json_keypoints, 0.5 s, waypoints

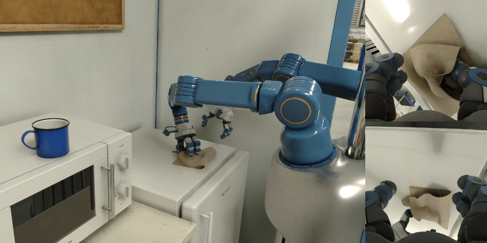R 590 178 945, 15 27 -95, -70 -66 -29, 84, tips 0 -54 116, 16 53 117, -15 52 118. L 466 341 897, -44 -12 -89, 86 23 -46, 59, tips 0 42 116, 15 -40 118, -15 -41 117. Camera -715 722 1426, 91 -27 -31, -27 -96 5
{"right": {"points": [573.0, 146.4, 1059.7, 626.7, 212.6, 960.5, 554.2, 144.3, 930.3], "thumb": [0.0, -54.1, 115.8], "index": [15.5, 52.7, 117.0], "middle": [-15.0, 52.5, 117.5]}, "left": {"points": [519.1, 355.6, 1003.6, 499.7, 349.7, 878.9, 431.6, 331.7, 915.5], "thumb": [0.0, 41.5, 116.1], "index": [15.5, -40.1, 117.7], "middle": [-15.5, -40.9, 117.4]}}

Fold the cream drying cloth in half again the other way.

{"right": {"points": [573.0, 146.3, 1059.7, 627.0, 212.8, 960.7, 554.0, 144.0, 930.2], "thumb": [0.0, -54.7, 115.5], "index": [15.5, 53.1, 117.0], "middle": [-15.0, 52.8, 117.5]}, "left": {"points": [455.0, 425.9, 999.2, 458.4, 388.2, 878.5, 396.4, 353.0, 914.1], "thumb": [0.0, 41.7, 116.1], "index": [15.5, -40.2, 117.7], "middle": [-15.5, -41.0, 117.4]}}
